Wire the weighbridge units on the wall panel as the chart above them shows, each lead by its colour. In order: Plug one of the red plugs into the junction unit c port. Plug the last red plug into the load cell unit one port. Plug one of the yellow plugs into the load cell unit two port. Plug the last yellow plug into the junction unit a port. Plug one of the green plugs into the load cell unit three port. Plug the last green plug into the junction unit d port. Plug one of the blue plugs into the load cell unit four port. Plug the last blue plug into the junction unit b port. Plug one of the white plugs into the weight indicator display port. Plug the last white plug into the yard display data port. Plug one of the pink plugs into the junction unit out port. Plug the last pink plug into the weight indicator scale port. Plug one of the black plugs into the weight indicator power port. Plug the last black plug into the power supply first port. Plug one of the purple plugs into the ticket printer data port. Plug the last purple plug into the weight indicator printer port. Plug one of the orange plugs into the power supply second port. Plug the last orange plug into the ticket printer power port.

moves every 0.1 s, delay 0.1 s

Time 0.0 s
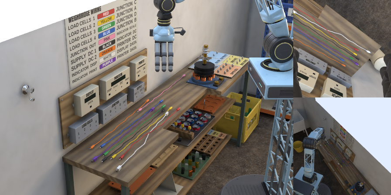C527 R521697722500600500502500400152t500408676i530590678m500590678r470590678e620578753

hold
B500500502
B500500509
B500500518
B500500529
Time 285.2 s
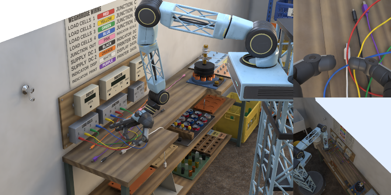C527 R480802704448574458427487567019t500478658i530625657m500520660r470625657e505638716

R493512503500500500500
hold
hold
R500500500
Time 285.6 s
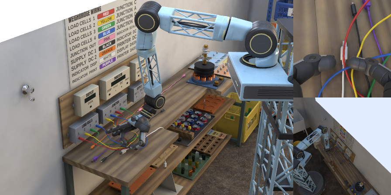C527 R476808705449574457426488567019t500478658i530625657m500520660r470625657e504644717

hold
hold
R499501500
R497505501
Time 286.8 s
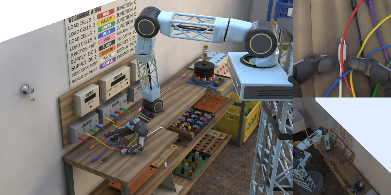C527 R474815706449574456426488566019t500478657i530626656m500520660r470625657e504650719

Ri500499501r500501499
Rt500499502
R500502501
R500501501t500498503r500499500
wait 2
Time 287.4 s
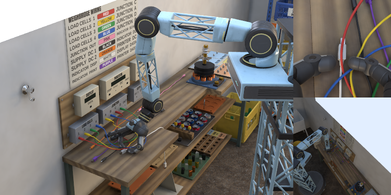C527 R474815706449574456426488566019t500478657i530625657m500520660r470624657e504650719

hold
Rt500503501m500496500
Rt500504500m500495500
Rt500504500m500495500
Rt500504500m500495500
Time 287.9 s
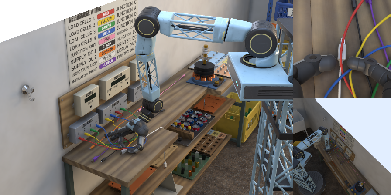C527 R474815706449574456426488566015t500479658i530625657m500518660r470624656e504650719

Rm500495500
Rt500503500m500495500
Rt500499500m500499499
Rt500504498i500498502m500492496r500499502
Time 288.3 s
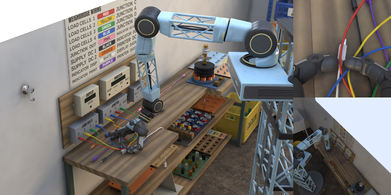C527 R474815706449574456426488566008t500482658i530625657m500514661r470624656e504650719

Rt500508495i500494505m500485491r500497503
Rt500512494i500491508m500481489r500493506
Ri500492507r500493506
Ri500492506m500482489r500492506
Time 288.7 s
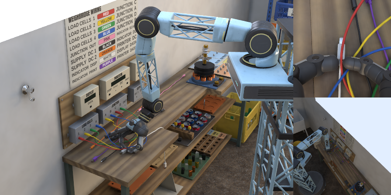C527 R474815706449574456426488566006t500483657i530620661m500512659r470623658e504650719

Ri500492506r500492506
Ri500494504m500481489
Ri500498501r500492506
R500500500500500500500
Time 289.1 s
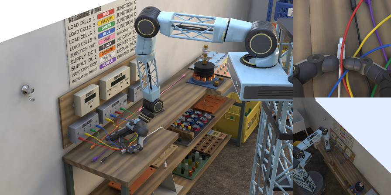C527 R474815706448574456426487566006t500483658i530609670m500512660r470620661e504650718

Rt500513493i500502499r500492506
hold
Rm500481488r500492505
R500500500500500500500
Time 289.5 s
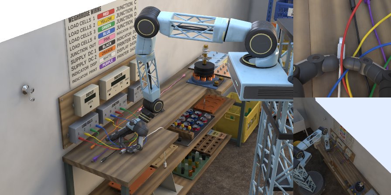C527 R474814706448574457426486566005t500483658i530605672m500512660r470617663e504650718

hold
Rm500480488r500492505
Rr500492505
Rr500494504
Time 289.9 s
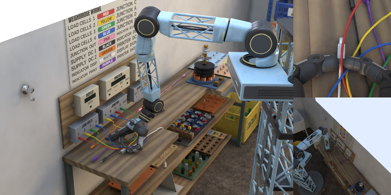C527 R473814706447574458426485566005t500483658i530607671m500512661r470613665e504650718

Rt500511493i500503498m500483489r500495503
Rt500504496i500505496m500494494r500503499
Rt500496499i500511492m500506498r500506496
Rt500494500i500510492m500509499r500511492
Rt500493501i500510492m500510501
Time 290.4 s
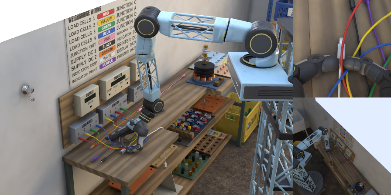C527 R474814706447574458426485566006t500483657i530609669m500512659r470616664e504650718

Rt500496501m500506502r500507494
Ri500506495m500502501r500503498
Rt500498500
hold
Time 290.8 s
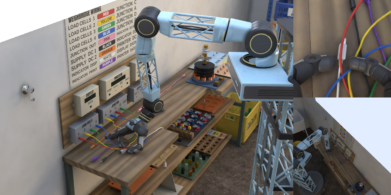C527 R474814706448574457426486566020t500478658i530614666m500521660r470625657e504650718

Ri500505496
Rt500499501i500505496
Ri500505496
Ri500505496
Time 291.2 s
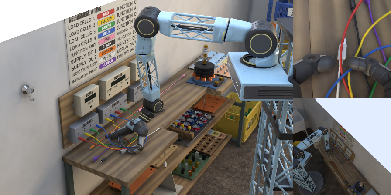C527 R474814706448574457426486566020t500477657i530618663m500520660r470624658e504650718

R501499499i500505495
R504494498499500499500t500500501
R507489496498499499500i500504496
R507486497t500501500
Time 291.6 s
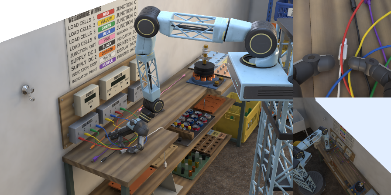C527 R474814706448574457426487566021t500476658i530621661m500520660r470624658e504649718

R506487497
R503492499
hold
R501500500i500505496
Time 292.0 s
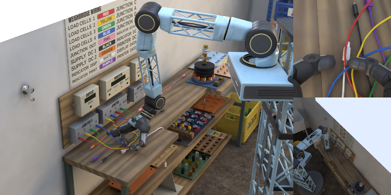C527 R477809705449574456425488565020t500477658i530621660m500520660r470624658e505644719

hold
hold
R496504502500503500500i500501499
R493508504500506499500
